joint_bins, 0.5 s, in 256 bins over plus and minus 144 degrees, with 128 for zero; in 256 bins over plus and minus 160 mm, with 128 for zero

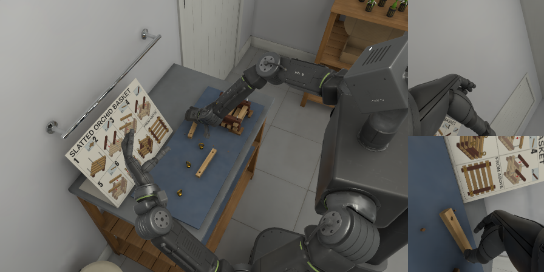R joints 73 35 -122 68 25 -49 73, 613 -340 54, 3 -52 -86, 100 2 3, 24, tips 13 14 105, 13 64 105, 6 37 62, -8 34 56, -18 33 50. L joints 33 23 -6 100 104 -45 29, 568 116 510, -7 -99 15, -95 2 -30, 81, tips 13 10 103, 18 -89 104, 3 -89 105, -11 -90 102, -24 -88 86. Torso joints 804. Base. Camera 280 551 1195, 19 -57 -80, -95 -30 0

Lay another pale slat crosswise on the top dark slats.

125 126 129 123 127 130 129 52 128 133 128 127 124 128 128 128 128 128 128 128 128 128 128 128 128 128 128 128 128 128 255 128 128 128 128 128 128 128 128 128 128 128 128 128 128 128 128 128 128 128
